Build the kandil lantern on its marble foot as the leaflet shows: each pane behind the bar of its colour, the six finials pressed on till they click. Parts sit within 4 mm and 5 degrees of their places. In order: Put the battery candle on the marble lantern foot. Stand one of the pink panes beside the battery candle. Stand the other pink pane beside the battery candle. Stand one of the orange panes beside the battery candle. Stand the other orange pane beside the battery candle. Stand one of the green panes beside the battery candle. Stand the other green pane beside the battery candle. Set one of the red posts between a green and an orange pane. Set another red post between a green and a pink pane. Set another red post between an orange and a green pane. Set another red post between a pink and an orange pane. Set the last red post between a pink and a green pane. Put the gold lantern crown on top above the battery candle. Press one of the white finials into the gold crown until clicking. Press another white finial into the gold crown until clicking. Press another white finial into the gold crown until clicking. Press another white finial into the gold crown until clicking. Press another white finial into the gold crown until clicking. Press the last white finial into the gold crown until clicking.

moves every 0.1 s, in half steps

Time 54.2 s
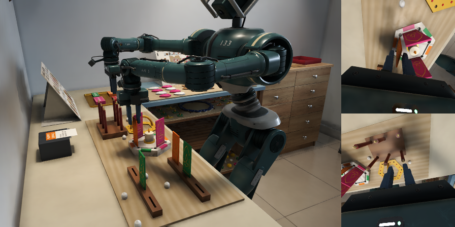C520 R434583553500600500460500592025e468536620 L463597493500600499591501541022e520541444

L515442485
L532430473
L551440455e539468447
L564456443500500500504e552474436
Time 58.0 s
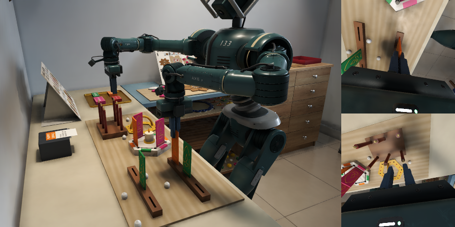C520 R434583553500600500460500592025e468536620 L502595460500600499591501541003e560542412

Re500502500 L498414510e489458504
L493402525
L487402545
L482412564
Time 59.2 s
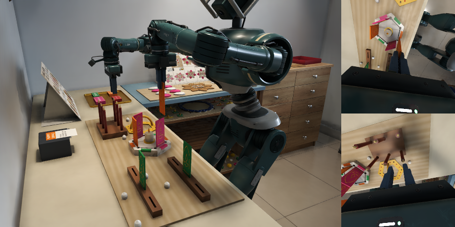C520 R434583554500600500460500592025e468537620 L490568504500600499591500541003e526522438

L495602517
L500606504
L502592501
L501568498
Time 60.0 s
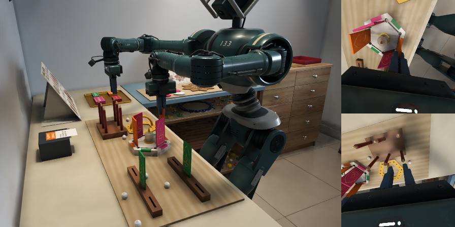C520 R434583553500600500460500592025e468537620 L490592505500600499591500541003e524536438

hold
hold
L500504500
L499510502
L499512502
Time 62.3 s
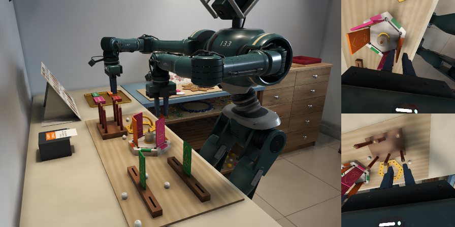C520 R434583554500600500460501592025e468537620 L490592503500600499591501540022e525536437

L524440425
L529462410500500500504
L532476398
L533482396e586494435
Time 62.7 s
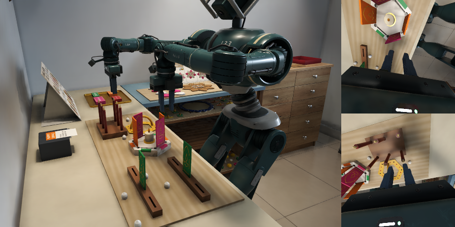C520 R434583553500600499460501592025e468537620 L496582485499600499591501541026e539532424

L533484396e589490443
L532486398
L533486396
L534486397
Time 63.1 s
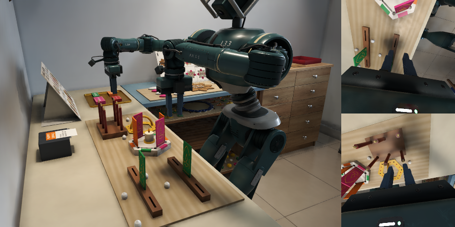C520 R434583553500600500460501592025e468537620 L503579463499600500591501541026e558531413

L534494397
L531508404
L524534421
L516556448
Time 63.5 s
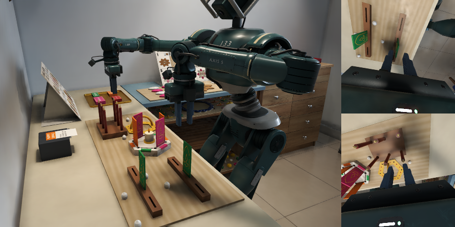C520 R434583553500600500460501592025e468537620 L510581444499600500591501541026e575534408

L509558474
L504546491
L500524500500500500500
L499510502
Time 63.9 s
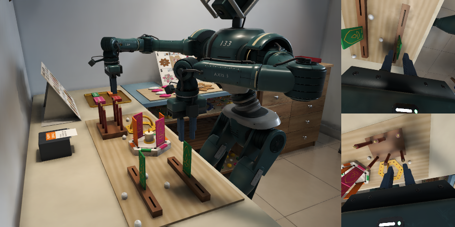C520 R434583553500600500460500592025e468537620 L511591440500600499591501540026e578538408

hold
hold
L500512500500500500492
L500526500e498500499
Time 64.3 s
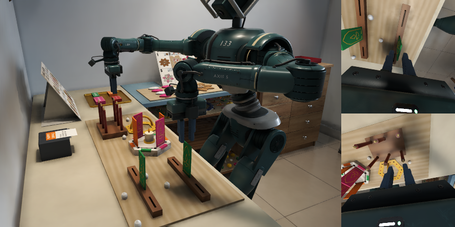C520 R434583553500600500460500592025e468536620 L511593440500600500591500540019e578538408

L500538500
L498540499
L500534500
L500522500
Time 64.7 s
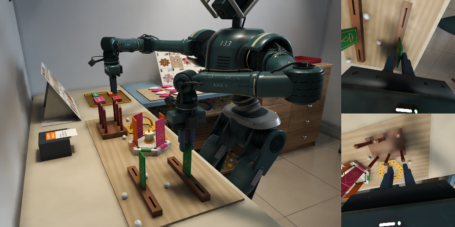C520 R434583553500600500460500592025e468536620 L511600440500600499591500540018e578540408

L500510500
hold
hold
L500500500500500500482
hold
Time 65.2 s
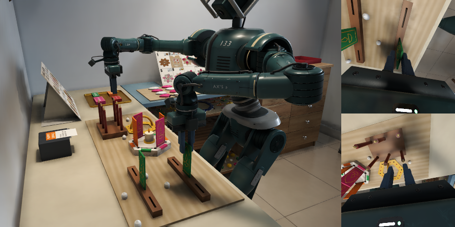C520 R434583553500600500460500592025e468536620 L511601440500600499591501541018e578540408

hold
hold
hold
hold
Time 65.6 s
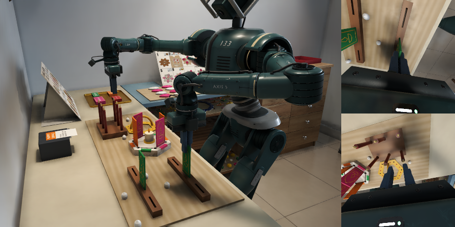C520 R434583553500600500460500592025e468536620 L511601440500600499591500541003e578540408

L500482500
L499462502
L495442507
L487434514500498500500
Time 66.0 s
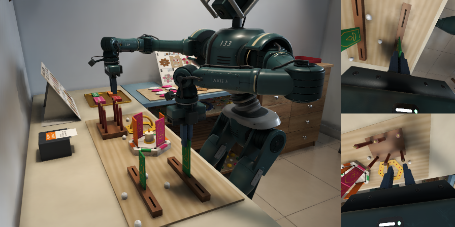C520 R434583553500600500460500592025e468536620 L510594441499600499591501541004e578538408

L477440527500486500500
L470454539501472498500
L461468548501466498500
L458476551500464500500e435482517
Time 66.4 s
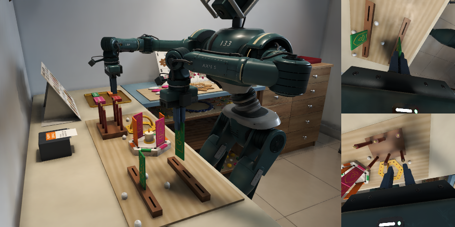C520 R434583553500600500460500592025e468536620 L504584448500600500584500555003e568535409

L457484553500464500500e436482520
L458488551500462500500
L461492548500462500500
L461492548500464500500
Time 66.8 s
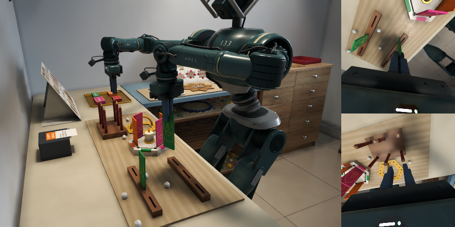C520 R434583553500600500460500592025e468536620 L495581459501600500566500575003e555532414

L461492548500464500500
L461490548499462502500
L460490550499462502500
L458492551500464500500
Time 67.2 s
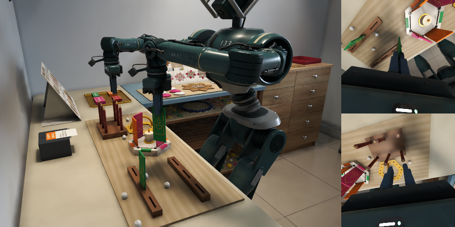C520 R434583553500600500460500592025e468536620 L487579469500600499543500590003e543531420

L458496551500464500500e450488539
L458500551500464500500e454490539
L461512548500466500500e456498540
L465528544502470501500
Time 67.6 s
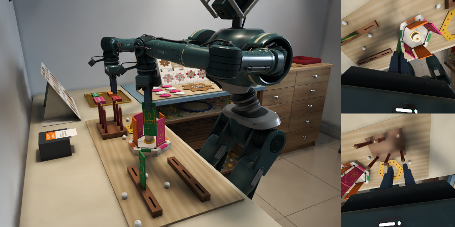C520 R434583553500600500460500592025e468537620 L478579480501600500519500598003e533529429

L476548531501482503500
L486560518
L496552509
L498534504500500500500
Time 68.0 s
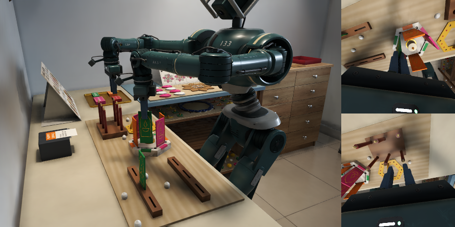C520 R434583553500600500460500592025e468537620 L475590484500600500511500599003e529535432

L500518500
hold
L500502500
hold
hold
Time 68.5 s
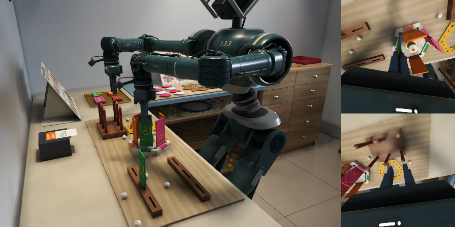C520 R434583553500600500460500592025e468537620 L475592484500600500510500599003e529536433

hold
L500504500
L501510503
L501512503
L500510500
